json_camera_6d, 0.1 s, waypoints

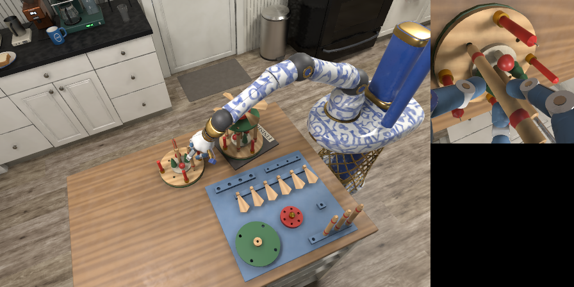R -95 46 1109, -47 50 73, -87 -36 -32, 21, tips 0 -26 146, 14 5 148, -13 6 148. Base. Camera 1033, -8 -61 -79
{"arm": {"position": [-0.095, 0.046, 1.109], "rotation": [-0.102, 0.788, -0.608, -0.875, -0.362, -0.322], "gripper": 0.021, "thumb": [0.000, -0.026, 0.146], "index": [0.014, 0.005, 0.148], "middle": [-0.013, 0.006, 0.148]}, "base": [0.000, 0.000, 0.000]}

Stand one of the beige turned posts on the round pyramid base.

{"arm": {"position": [-0.095, 0.050, 1.115], "rotation": [-0.103, 0.788, -0.607, -0.875, -0.362, -0.321], "gripper": 0.007, "thumb": [0.000, -0.027, 0.146], "index": [0.006, 0.003, 0.145], "middle": [-0.004, 0.005, 0.145]}, "base": [0.000, 0.000, 0.000]}
